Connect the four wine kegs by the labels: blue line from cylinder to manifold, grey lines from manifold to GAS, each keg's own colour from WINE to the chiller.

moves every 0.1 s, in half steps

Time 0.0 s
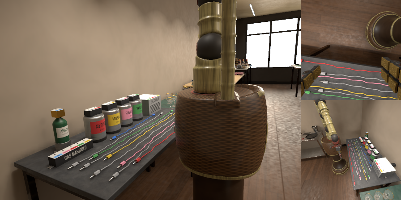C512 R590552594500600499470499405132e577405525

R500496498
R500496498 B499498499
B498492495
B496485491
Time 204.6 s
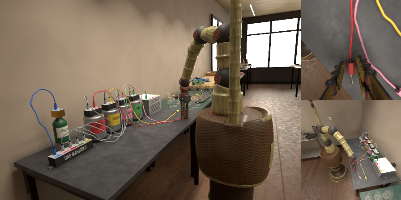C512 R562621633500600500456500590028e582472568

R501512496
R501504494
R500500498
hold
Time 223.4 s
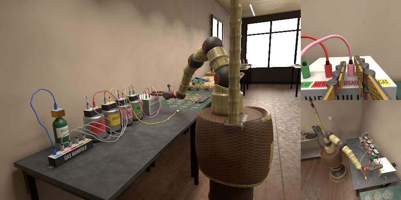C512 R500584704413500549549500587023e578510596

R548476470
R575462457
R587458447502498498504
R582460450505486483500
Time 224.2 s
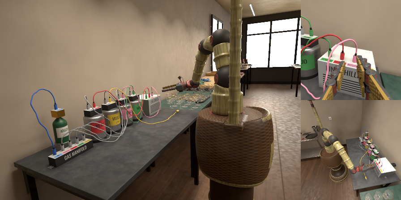C512 R527574688408524531527481594028e595487588

R567478478512462447500
R569482488512464447500
R571492501513464450500
R562514505513464450500
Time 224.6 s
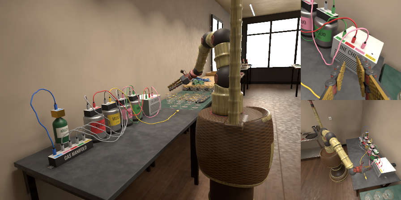C512 R542571686417555512492468595028e599478588

R550534507512464447500
R530552501512464447500
R516562499514464448500
R511570498513464450500
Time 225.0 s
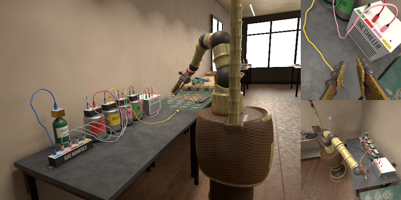C512 R549582687441581499457470585028e595479593

R508568499513464450500
R509570497514466448500
R506568499514466448500
R505568497513464450500
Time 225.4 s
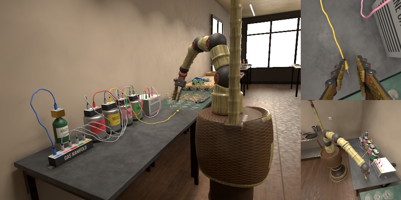C512 R551598687475597496428484568028e585484596

R502566498513466452500
R502556500510478467500
R500544500507490483500
R502530498
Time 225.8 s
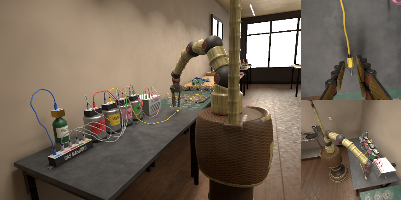C512 R552611687499600500416500554028e576490598

R501520496502498498500
R500508498
hold
hold
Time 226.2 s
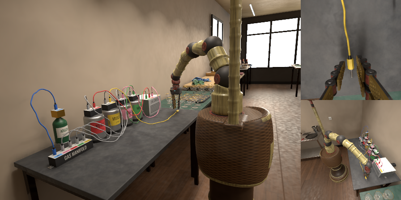C512 R552614687500600500416500554028e576492598

R501496496
Re501540494
Re501540494
Re499540494
Re499536496
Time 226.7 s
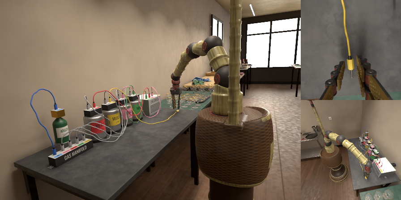C512 R552614687500600500416500554028e576493598

R501508496500496500500
R503530494500490500500
R503540494500488500500
R502532498
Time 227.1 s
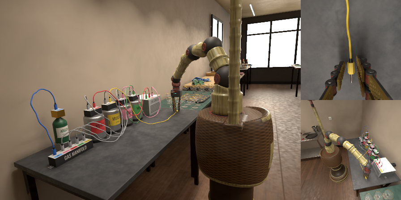C512 R552621687500600500412500548028e576496599

R500518498
R500506498
R501502496
hold
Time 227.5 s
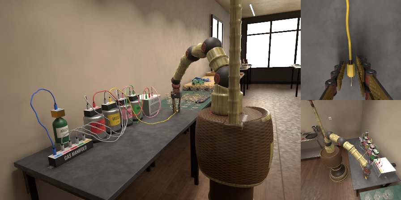C512 R552623687500600500412500548028e576498600

hold
R500496498500500500472
hold
hold
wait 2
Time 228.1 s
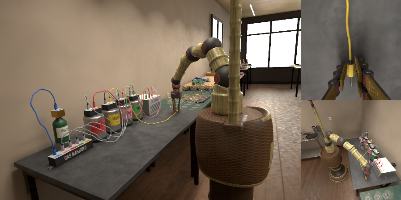C512 R552623687500600500412500548017e576498600

hold
hold
hold
hold
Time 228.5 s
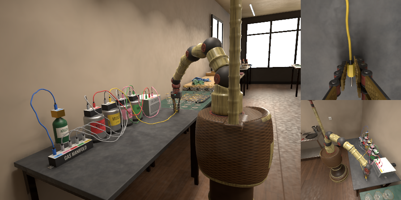C512 R552623687500600500412500548016e576498600

hold
hold
R501496496
hold
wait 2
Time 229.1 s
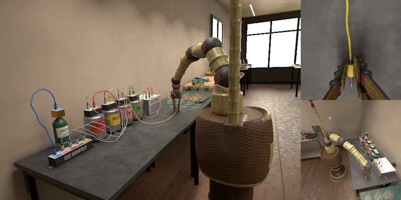C512 R552623687500600500412500548016e576498600

R503468496499504504500
R507440493498508512500
R510412492493520527500
R512402490486530542500
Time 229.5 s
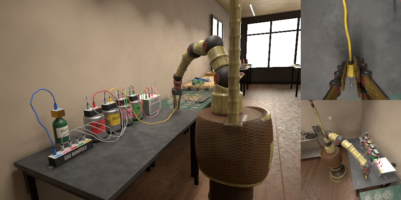C512 R553613686491600499417493555016e580491598

R507394495485534550500
R502394498485536550500
R496394501485536550500
R489392506485536550500
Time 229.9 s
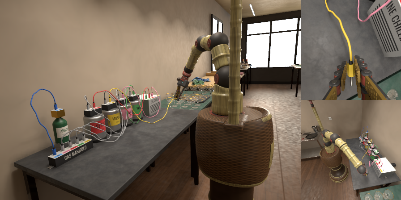C512 R553592686456590496440474575016e592481595

R482394511486536552500
R476396518486536552500
R467400525486536552500
R458406529485536550500
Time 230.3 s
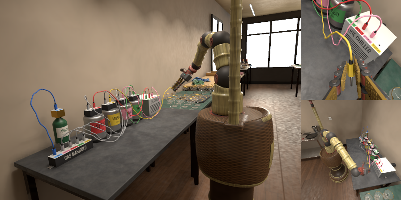C512 R548570690427568504473466590016e599477592

R445418535485536550500
R436430541486536552500
R427448546486538552500
R420464549486538552500
